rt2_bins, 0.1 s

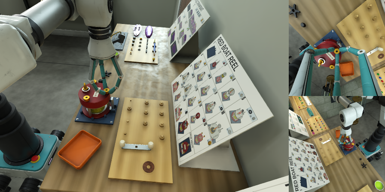R 513 -5 111, 0 0 -100, 41 -91 0, 15, tips 0 -15 199, 12 8 199, -10 7 199. Base. Camera 662 -470 530, -2 73 -68, 99 8 6

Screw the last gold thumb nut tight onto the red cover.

0 128 127 130 127 127 171 230 128 128 128 128 129 128 128 129 128 128 128 128
